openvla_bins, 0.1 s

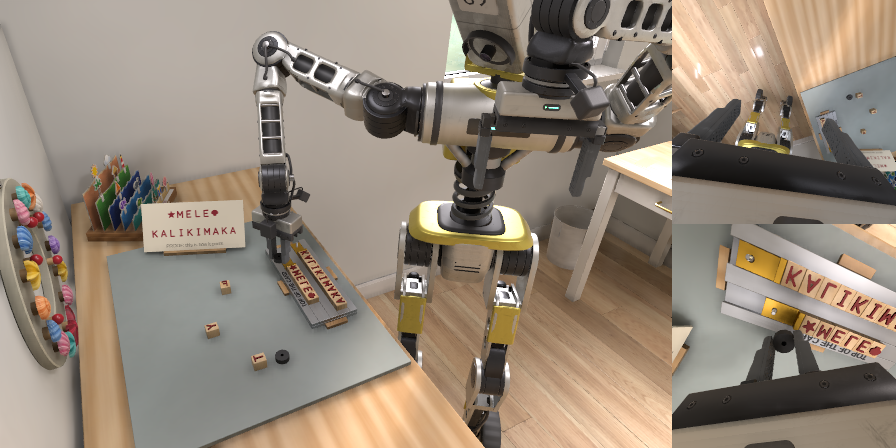R -137 76 1164, -1 84 54, 87 28 -42, 26. L 247 -55 622, -1 84 54, -99 -9 13, 110. Base. Camera 766, 0 -84 -54

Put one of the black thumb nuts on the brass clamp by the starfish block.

130 125 133 128 118 122 0 128 128 128 128 128 128 255 128 128 128
